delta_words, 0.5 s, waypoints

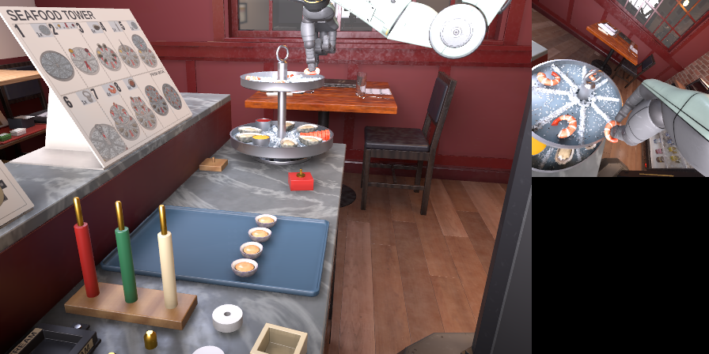R 127 127 1149, 1 100 1, 37 -1 93, 2, tips 20 40 149, 22 69 150, 8 53 82, -13 50 73. Base. Camera 404, 0 36 93, 100 0 0

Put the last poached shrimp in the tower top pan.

R right 12 down 12 away 71 tipaway 1 cw 19 close 2t501503499i500497499m500500500r500500500
